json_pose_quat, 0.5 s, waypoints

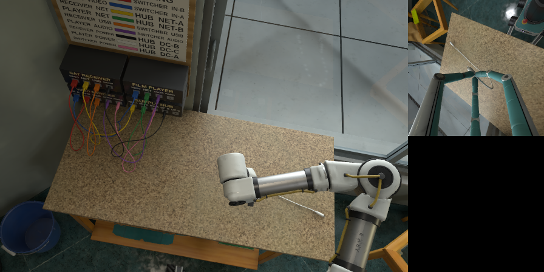R 441 -82 260, 13 -41 -90, 16 91 -39, 5, tips 0 -13 199, 7 1 198, -7 1 199. Base. Camera 43 148 1419, 45 -2 -89, 12 -99 8
{"arm": {"position": [0.441, -0.082, 0.260], "rotation": [0.080, 0.065, 0.973, -0.206], "gripper": 0.005, "thumb": [0.000, -0.013, 0.199], "index": [0.007, 0.001, 0.198], "middle": [-0.007, 0.001, 0.199]}, "base": [0.000, 0.000, 0.000]}

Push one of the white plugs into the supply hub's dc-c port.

{"arm": {"position": [0.444, 0.006, 0.307], "rotation": [0.187, -0.091, 0.967, -0.146], "gripper": 0.003, "thumb": [0.000, -0.013, 0.200], "index": [-0.006, 0.000, 0.194], "middle": [0.005, -0.001, 0.195]}, "base": [0.000, 0.000, 0.001]}
